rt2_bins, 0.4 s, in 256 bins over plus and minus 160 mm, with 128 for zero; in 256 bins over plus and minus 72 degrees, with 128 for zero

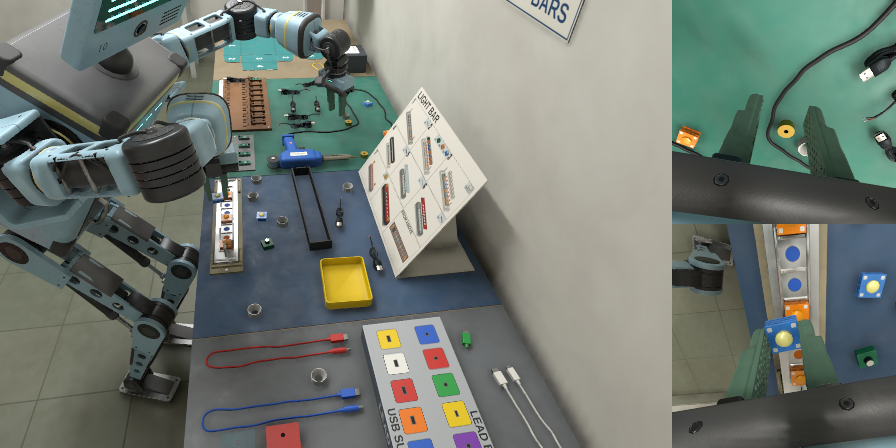R 334 -35 98, 0 0 -100, 91 41 0, 25. L 562 461 92, 6 8 -100, -77 63 0, 36. Base. Camera 691 -859 770, -6 75 -66, 99 12 4

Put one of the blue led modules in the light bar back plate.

0 128 129 128 128 128 128 208 155 192 128 129 127 113 171 128 128 128
